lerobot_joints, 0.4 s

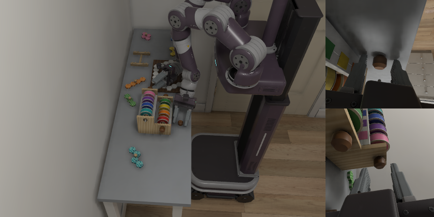R joints -9 65 68 57 -46 -99 -101, 417 27 98, 59 81 5, -8 0 100, 40. L joints -34 59 33 109 78 -35 -145, 288 186 21, 16 57 -81, -95 30 2, 46. Torso joints 803. Base. Camera 310 1069 1106, 5 -66 -75, -100 -7 0
{"right_j1.pos": -8.8, "right_j2.pos": 64.8, "right_j3.pos": 67.5, "right_j4.pos": 56.9, "right_j5.pos": -46.0, "right_j6.pos": -99.3, "right_j7.pos": -100.8, "right_grip.pos": 42, "left_j1.pos": -34.2, "left_j2.pos": 59.1, "left_j3.pos": 32.7, "left_j4.pos": 109.2, "left_j5.pos": 77.9, "left_j6.pos": -35.0, "left_j7.pos": -144.9, "left_grip.pos": 48, "t1.pos": 802.6, "forward.pos": 0.0, "left.pos": 0.0, "turn_left.pos": 0.0}

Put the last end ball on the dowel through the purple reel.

{"right_j1.pos": -8.8, "right_j2.pos": 64.9, "right_j3.pos": 67.5, "right_j4.pos": 56.9, "right_j5.pos": -46.0, "right_j6.pos": -99.3, "right_j7.pos": -100.8, "right_grip.pos": 42, "left_j1.pos": -34.0, "left_j2.pos": 59.3, "left_j3.pos": 32.9, "left_j4.pos": 108.9, "left_j5.pos": 77.4, "left_j6.pos": -35.1, "left_j7.pos": -144.7, "left_grip.pos": 48, "t1.pos": 802.6, "forward.pos": 0.0, "left.pos": 0.1, "turn_left.pos": 0.0}
